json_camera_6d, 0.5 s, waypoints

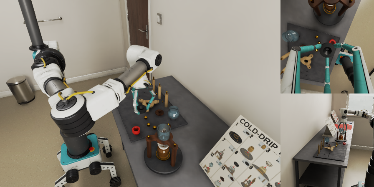R 5 78 856, 5 82 57, -99 10 -5, 49, tips 0 -29 199, 27 16 199, -28 17 199. Base. Camera 1497, -5 -82 -57
{"arm": {"position": [0.005, 0.078, 0.856], "rotation": [0.095, 0.567, -0.818, -0.994, 0.097, -0.049], "gripper": 0.049, "thumb": [0.000, -0.029, 0.199], "index": [0.027, 0.016, 0.199], "middle": [-0.028, 0.017, 0.199]}, "base": [0.000, 0.000, 0.000]}

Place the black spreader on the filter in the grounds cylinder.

{"arm": {"position": [0.091, 0.096, 0.695], "rotation": [0.095, 0.564, -0.820, -0.994, 0.096, -0.049], "gripper": 0.034, "thumb": [0.000, -0.010, 0.193], "index": [0.001, 0.002, 0.191], "middle": [-0.002, 0.001, 0.190]}, "base": [0.000, 0.000, 0.000]}
